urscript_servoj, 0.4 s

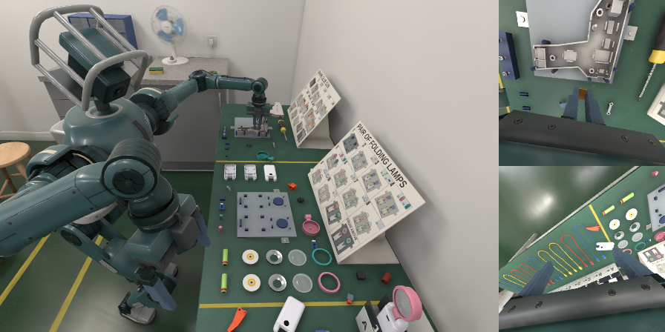R joints 138 61 -109 87 -76 102 -150, 467 -390 287, 25 -2 -97, 9 100 0, 110. L joints 113 82 -108 90 94 -94 -74, 408 515 71, 0 -1 -100, 99 15 0, 13. Torso joints 263. Base. Camera 609 -605 695, -16 78 -61, 97 23 4
servoj([2.4140, 1.0653, -1.9108, 1.5203, -1.3220, 1.7770, -2.6211]) # right
rq_move(0) # right
servoj([1.9691, 1.4316, -1.8932, 1.5629, 1.6319, -1.6439, -1.2981]) # left
rq_move(225) # left
set_torso([0.263])
set_base([0.000, 0.000, 0.0000])

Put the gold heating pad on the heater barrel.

servoj([2.0047, 1.3844, -1.9799, 1.1194, 1.6318, -1.6217, -1.6121]) # left
rq_move(231) # left
